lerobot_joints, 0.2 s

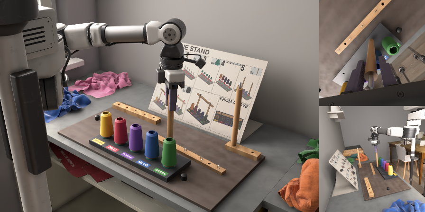R joints -53 90 82 120 86 97 150, 652 -52 213, 0 0 -100, -61 -80 0, 27. Torso joints 689. Base. Camera -161 -653 687, 71 56 -43, 63 -78 1
{"j1.pos": -52.8, "j2.pos": 89.6, "j3.pos": 82.3, "j4.pos": 120.4, "j5.pos": 86.3, "j6.pos": 96.9, "j7.pos": 149.6, "grip.pos": 25, "t1.pos": 688.7, "forward.pos": 0.0, "left.pos": 0.0, "turn_left.pos": 0.0}

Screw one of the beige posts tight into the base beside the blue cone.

{"j1.pos": -53.0, "j2.pos": 90.7, "j3.pos": 82.8, "j4.pos": 120.3, "j5.pos": 85.6, "j6.pos": 95.8, "j7.pos": 119.0, "grip.pos": 24, "t1.pos": 688.8, "forward.pos": 0.1, "left.pos": 0.0, "turn_left.pos": 0.0}
